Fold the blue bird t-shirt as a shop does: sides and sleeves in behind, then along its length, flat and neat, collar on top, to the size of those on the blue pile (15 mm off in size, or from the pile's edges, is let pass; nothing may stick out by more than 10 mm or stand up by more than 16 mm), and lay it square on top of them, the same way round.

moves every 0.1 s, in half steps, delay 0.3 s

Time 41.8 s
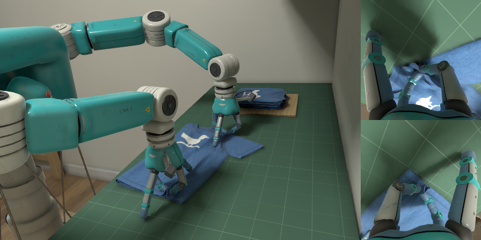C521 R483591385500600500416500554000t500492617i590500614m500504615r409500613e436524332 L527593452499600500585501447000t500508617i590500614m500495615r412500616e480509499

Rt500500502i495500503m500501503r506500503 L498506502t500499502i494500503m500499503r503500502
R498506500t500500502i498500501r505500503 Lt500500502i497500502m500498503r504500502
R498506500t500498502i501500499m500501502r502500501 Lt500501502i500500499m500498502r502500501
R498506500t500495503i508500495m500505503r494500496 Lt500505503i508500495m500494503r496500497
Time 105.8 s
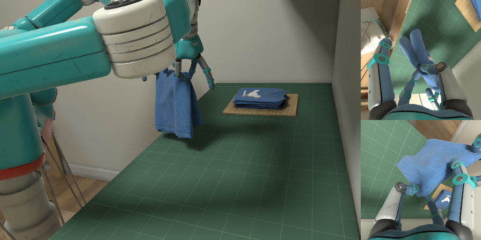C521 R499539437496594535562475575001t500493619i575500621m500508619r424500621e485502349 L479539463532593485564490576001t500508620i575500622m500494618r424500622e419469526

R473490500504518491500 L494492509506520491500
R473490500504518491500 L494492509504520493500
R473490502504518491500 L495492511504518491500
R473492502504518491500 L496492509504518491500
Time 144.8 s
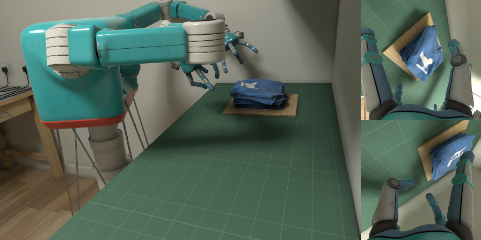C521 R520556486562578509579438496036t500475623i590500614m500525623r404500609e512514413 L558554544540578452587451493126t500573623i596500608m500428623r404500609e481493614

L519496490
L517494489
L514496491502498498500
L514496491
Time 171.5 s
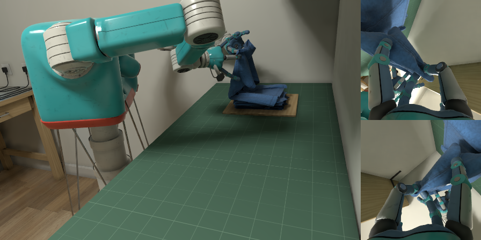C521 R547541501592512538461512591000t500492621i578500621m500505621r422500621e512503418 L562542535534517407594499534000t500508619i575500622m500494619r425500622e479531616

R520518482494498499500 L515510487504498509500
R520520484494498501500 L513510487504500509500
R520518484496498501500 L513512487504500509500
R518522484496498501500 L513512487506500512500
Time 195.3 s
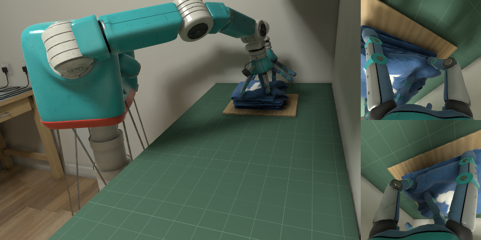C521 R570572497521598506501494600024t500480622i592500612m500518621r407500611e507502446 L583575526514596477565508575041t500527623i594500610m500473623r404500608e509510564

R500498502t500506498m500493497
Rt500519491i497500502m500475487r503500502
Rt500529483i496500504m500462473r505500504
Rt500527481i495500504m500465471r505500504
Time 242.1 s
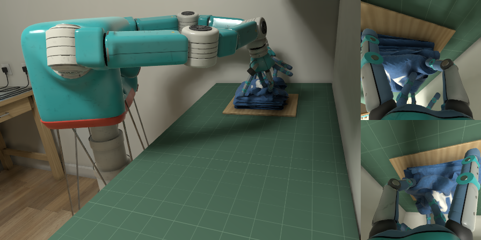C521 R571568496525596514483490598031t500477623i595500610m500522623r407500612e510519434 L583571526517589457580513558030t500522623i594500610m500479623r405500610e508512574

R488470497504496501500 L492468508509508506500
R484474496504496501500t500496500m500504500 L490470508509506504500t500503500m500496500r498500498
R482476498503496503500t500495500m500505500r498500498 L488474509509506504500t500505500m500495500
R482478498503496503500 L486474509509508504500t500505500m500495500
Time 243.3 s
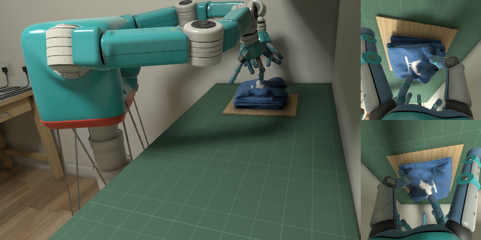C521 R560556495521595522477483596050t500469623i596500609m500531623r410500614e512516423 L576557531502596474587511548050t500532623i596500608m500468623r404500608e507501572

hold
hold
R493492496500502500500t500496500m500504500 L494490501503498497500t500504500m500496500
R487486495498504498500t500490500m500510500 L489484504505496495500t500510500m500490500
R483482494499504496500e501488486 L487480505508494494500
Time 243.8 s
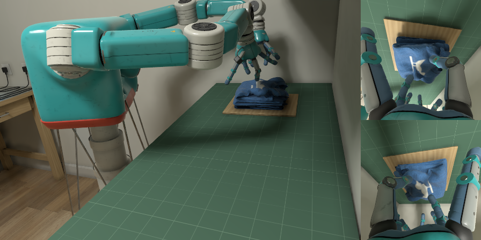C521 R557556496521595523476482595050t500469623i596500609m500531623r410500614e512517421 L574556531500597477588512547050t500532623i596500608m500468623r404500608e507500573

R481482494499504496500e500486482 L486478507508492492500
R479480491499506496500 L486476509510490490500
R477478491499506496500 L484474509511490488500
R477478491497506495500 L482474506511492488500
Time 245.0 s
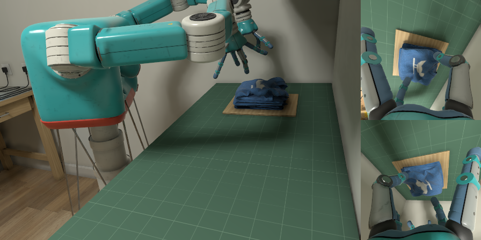C521 R547547491531593518484487598069t500459623i596500609m500541623r410500614e512512413 L567545535519598496579486559070t500542623i596500608m500459623r404500608e500484583

L498496500500500500500
R500498500t500504500m500496500r494500494 Lt500496500m500504500
R501500504500502498500t500512500m500488500 L498500500498498500500t500488500m500512500
R502504509500506498500t500512500m500488500 L497506497496496501500t500488500m500512500
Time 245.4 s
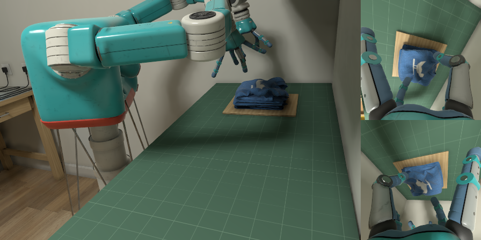C521 R546546491532593517485487598069t500459623i596500609m500541623r410500614e512511413 L566544536521598499578484560070t500542623i596500608m500459623r404500608e500483583

R504506511500508500500t500512500m500488500 L495510497494494501500t500488500m500512500
R505506513500508500500t500512500m500488500 L495510495494494501500t500488500m500512500e497500503
R505508513502508498500t500512500m500488500 L495512495492492500500t500488500m500512500
R505510513502508498500t500512500m500488500 L493514494492492500500t500488500m500513500
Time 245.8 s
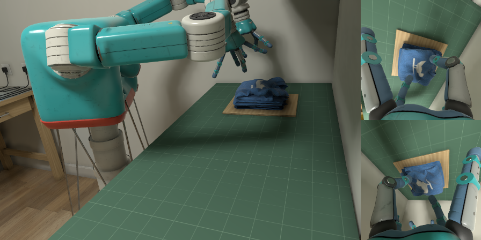C521 R547547492533593516488487598049t500469623i596500609m500532623r408500612e512512414 L566545535521598497577486562049t500531623i596500608m500468623r404500608e500483584

R507514516500510498500t500504499m500493498 L495516495492492500500t500496499m500506498r501500501
R507514516500512498500t500515493i498500502m500478489r498500498 L495518495489492502500t500485493i498500502m500521489r504500503
R505514515502510498500t500503499i500500499m500496498r496500496 L493520494489490502500t500497499i500500501m500504498r501500500
R507516516502510498500t500514493i499500501m500482490r498500498 L493520494490490500500t500486493i498500502m500519490r503500502
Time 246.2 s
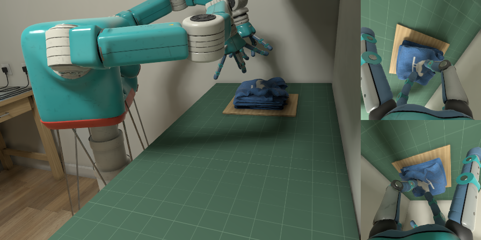C521 R549549495534593515494486599023t500483623i596500609m500519624r408500612e512513417 L565548534521597492573490567023t500517623i596500608m500481624r404500608e499484585

R507518516500512498500t500496503i501500499m500506505r495500496 L495520495490490500500t500504503i501500499m500493505r498500498
R507518516500512498500t500504498i501500499m500494498r496500497 L495522495489490502500t500497499i499500501m500504499r499500500
R507520516502512498500t500506497i497500503m500491496r501500500 L495524495489490502500t500489493i496500503m500515490r501500501
R505522515502512498500t500495503i503500498m500506504r497500497 L495524495490490500500t500499500i501500500m500502500r499500500
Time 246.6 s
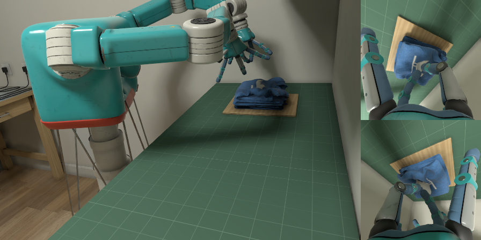C521 R550553498536592514501485599004t500491620i594500610m500508618r408500613e512515422 L564553533521597487569495573004t500510620i596500609m500492618r406500610e499487587

R505522515500512498500 L495524497490490500500t500507504m500491505r499500499
R505522513500512498500i503500497 L495526497490490500500m500490506
R503522513502512498500i502500498m500505502 L495526495490490500500t500506503
R504522511502512498500i502500498 L497526495489490502500i501500499
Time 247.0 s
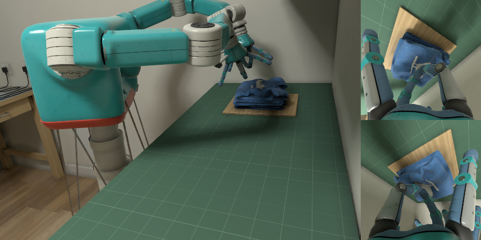C521 R552558501538592511511484598000t500493619i593500612m500504618r408500612e512517426 L564558531521596481563502578000t500506619i593500611m500496617r406500610e499490589

R503524513502512498500i503500497 L497526497489492502500
R504524511500512498500 L497524497490492500500
R502522509500510498500i502500498 L495524497492492500500
R502520509502508498500 L497522497492492500500
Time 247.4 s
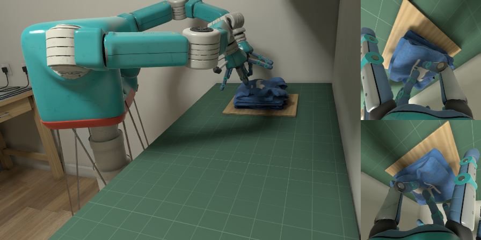C521 R554564505540591508521482596014t500486623i594500611m500513623r404500608e511520431 L563565530522594474556510582013t500514623i596500609m500487623r404500608e500494591

R502520509502508498500 L497520497492492500500
R501520506500508498500 L496520499494492501500
R501516506500508500500i502500498 L496516499494494501500
R501514506500506500500 L497514497494496501500
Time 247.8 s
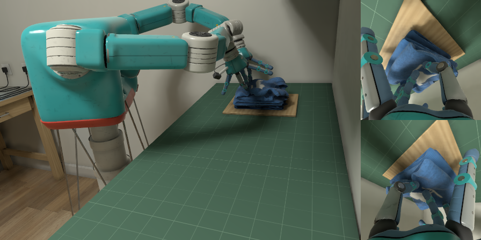C521 R555570507541591506528481594014t500486623i594500611m500513623r404500608e510523435 L562571529524592469551516585014t500514623i596500608m500487623r404500608e499498593

L498506500
Ri502500498
hold
Ri502500498
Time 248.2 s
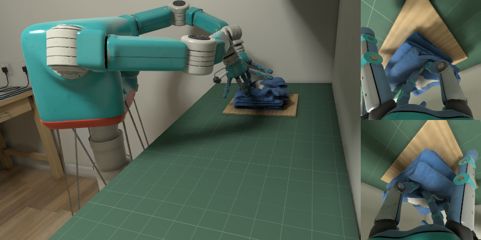C521 R556574508542591504532481593014t500486623i593500612m500513623r404500608e508525438 L562575529524591466547520586014t500514623i596500608m500487623r404500608e499500594

R498498500i504500496
R498500500 L500500500
hold
R498500502 L498500500
R496500501 L496500501
R494500501
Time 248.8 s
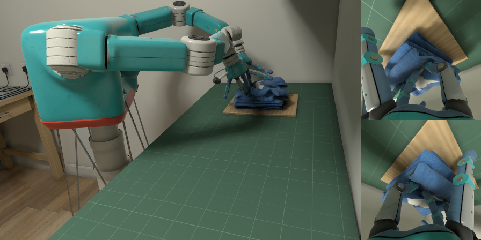C521 R556574508542591504532481593014t500486623i592500612m500513623r404500608e508525438 L562575529524591466547520586013t500514623i596500608m500487623r404500608e499501594

R493498503 L496498501
R491496504 L493498503
R488496506 L491498502
R488496506 L491498502
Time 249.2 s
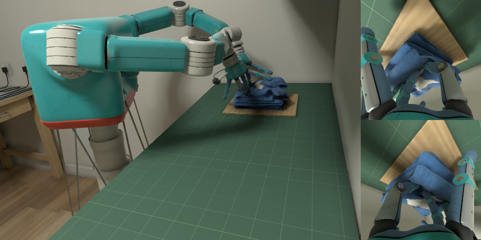C521 R555575508542591504532481593014t500486623i592500612m500513623r404500608e508526438 L562576529524591466547520586013t500514623i596500608m500487623r404500608e499501594

R488498506 L491496502
R488498506 L491496504
R488498506 L491498504
R488496506 L491498504
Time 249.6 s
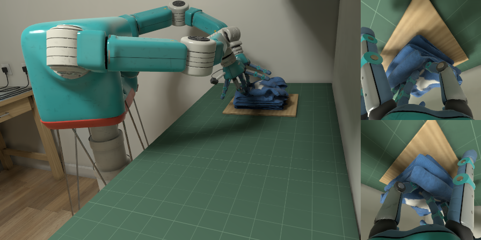C521 R553575509542591504532481593014t500486623i592500612m500513623r404500608e508526438 L561576530524591466547520586013t500514623i596500608m500487623r404500608e499501595

R490496506 L493498503
R491496504 L493498503
R493498503 L493498503
R496498501
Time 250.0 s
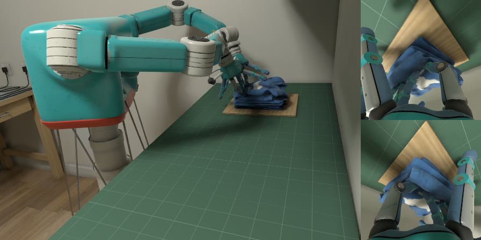C521 R551575511542591504532481593014t500486623i592500612m500513623r404500608e508526439 L559576531524591466547520586013t500514623i596500608m500487623r404500608e498500596

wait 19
Lt500500501
hold
R498494502 L498494500
R498486500500498500500 L498486500502502498500
R498478500500494500500e505484495 L498478500505504497500
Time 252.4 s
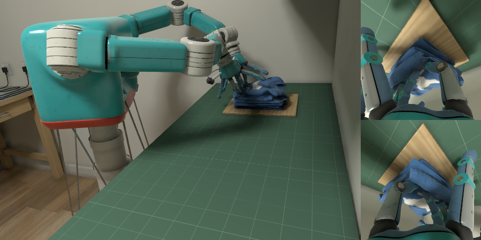C521 R550575511542591504532481593014t500486623i592500612m500513623r404500608e508526439 L558576531524591466547520586013t500514623i596500608m500487623r404500608e498500597

R498474498498492500500 L498472500507506497500t500500499
R497472497498492500500 L500470500509508498500
R497470497498490500500 L500468500509508498500
R499468496498490500500 L500466498509508498500
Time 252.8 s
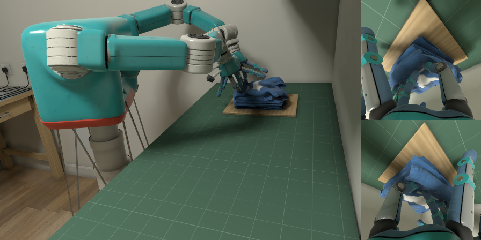C521 R550572511542591505530481593014t500486623i592500612m500513623r404500608e508525439 L558574531525591467548518586013t500514624i596500608m500487623r404500608e497498597

R499468494498490502500 L500466500509510496500
R498468491496488501500t500494500m500506500 L502466500509510496500t500506500m500494500
R496468489496488499500t500486500m500514500 L503466503509510496500t500514500m500485500
R497468487498488500500t500479500m500522500 L504466501511510496500t500522500m500478500
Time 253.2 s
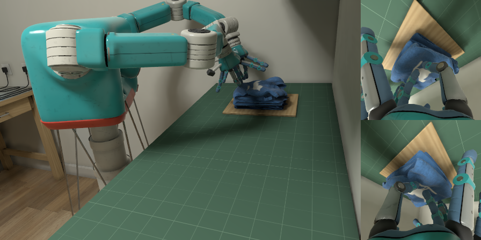C521 R550567510542591506524483596014t500486623i592500612m500513623r404500608e509521437 L558568531524593472554511584013t500514623i596500608m500487623r404500608e497495596

R497470487498488502500t500475500m500527500 L504468501511510496500t500526500m500473500e501478488
R495472485496488501500t500477500m500525500 L504470501511510496500t500523500m500475500e501480488
R496472483496488499500 L503472505511510498500t500515500e500484490
R494476482498488500500 L505474503511510498500
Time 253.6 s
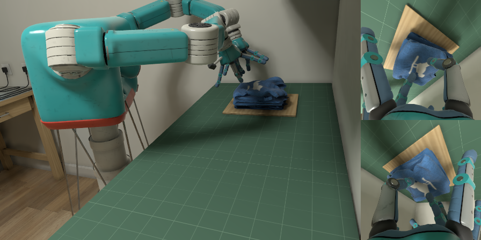C521 R549559508540591508513485598044t500470623i592500612m500528623r404500608e510518434 L560560531525594478561502579044t500530623i596500608m500472623r404500608e497491594

R496478481498488500500 L507476504509510496500
R495480478498488500500m500502500 L507476504509510496500
R494482480498490502500 L505478505509510496500
R495484478498490502500 L505482503509508498500
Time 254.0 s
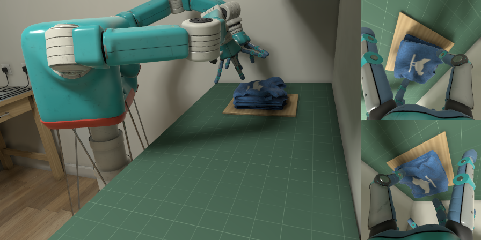C521 R548554504540591510504488599083t500452623i592500612m500548623r404500608e511515429 L561555532526595483567495574083t500548623i596500608m500452623r404500608e497487592

R496486481498490500500 L507484506509508498500
R496488481498492500500 L505486503507508497500
R496490483498494500500 L503488503507506497500
R495492487498494500500 L503490503505504497500
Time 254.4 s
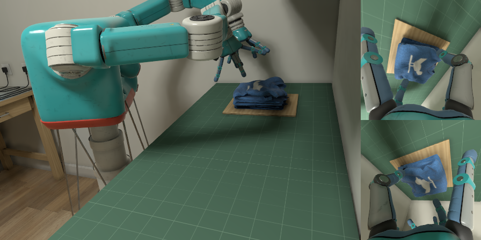C521 R548551499538592511496489599084t500451623i592500612m500549623r404500608e512513424 L563551534527595488572488568084t500549623i596500608m500451623r404500608e497485590

L502492502502502498500
R498496498 L500496502
hold
hold
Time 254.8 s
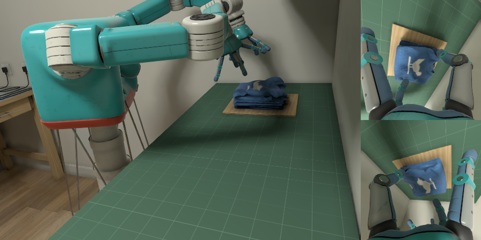C521 R547550496538592512491491599084t500451623i592500612m500549623r404500608e512512420 L564549534528595491575484565084t500549623i596500608m500451623r404500608e498484589

R506498499t500505500m500495500 L505498497t500495500m500505500
R514498501500502502500 L510500494498500502500
R518498500 L514500491t500495500m500505500
R518498500500500502500t500505500m500495500 L516500491498500502500t500495500m500505500
R521500499499500504500m500495500 L517500489497502503500t500495500m500505500
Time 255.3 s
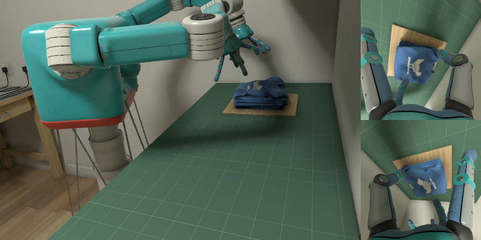C521 R547550496538592512491491599084t500451623i592500612m500549623r404500608e512512420 L565549534528595491575484565084t500549623i596500608m500451623r404500608e498484588

R523502499t500505500m500495500 L517502489495502503500t500495500m500505500
R523502499500500502500t500505500m500495500 L519506488t500495500m500505500
R523502499499500504500t500505500m500495500 L519506490496500501500t500495500m500505500
R525504499499502504500t500506500m500495500 L519504488495500503500t500495500m500505500
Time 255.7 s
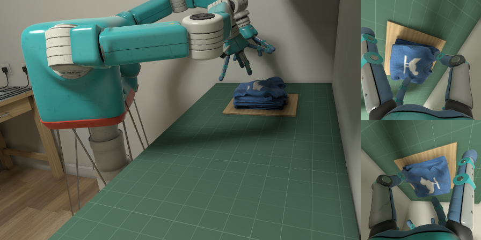C521 R552550496536593511492491599071t500458623i592500612m500542623r404500608e512512422 L569550532526596489575487564070t500541623i596500608m500458623r404500608e500486585

R525506499499502504500t500506500m500495500 L521504490495500503500t500494500m500505500
R523506499t500506500m500494500 L519508490495502503500t500494500m500505500
R521506497500500502500t500506500m500494500 L517508489495502503500t500494500m500505500
R519508498497502503500t500506500m500494500 L516508491t500494500m500505500
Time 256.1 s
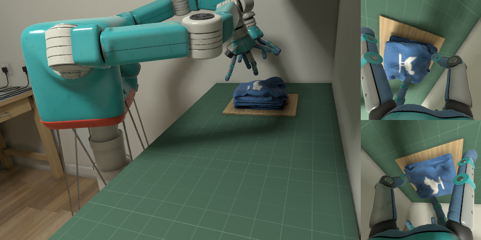C521 R558551496533594511493491599060t500464623i592500612m500537623r404500608e512512424 L573552530524596485576491565059t500536623i596500608m500463623r404500608e503490581

R519510498499502504500t500506500m500494500 L516510491496500501500t500494500m500505500
R519510498499500504500t500506500m500494500 L516512491495500503500t500494500m500505500
R517512498499500504500t500506500m500494500 L514512493495500503500t500494500m500505500
R515510499t500506500m500494500 L512512494495502503500t500494500m500505500
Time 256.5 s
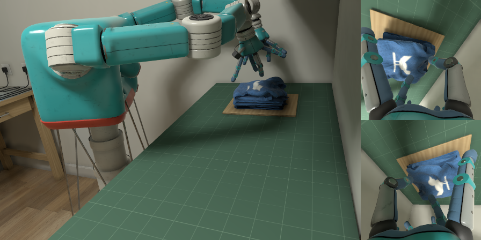C521 R563553496531595510494492599046t500472623i592500612m500531623r404500608e512513428 L578554527522596482577495564046t500528623i596500608m500469623r404500608e505494576

R513510499500502502500t500506500m500494500 L510510494t500494500m500505500
R511512498499502504500t500506500m500494500 L508512494498500502500t500494500m500505500
R509512498499500504500t500506500m500494500 L507512495495500503500t500494500m500505500
R506510499500500502500t500506500m500494500 L507510497t500494500m500505500
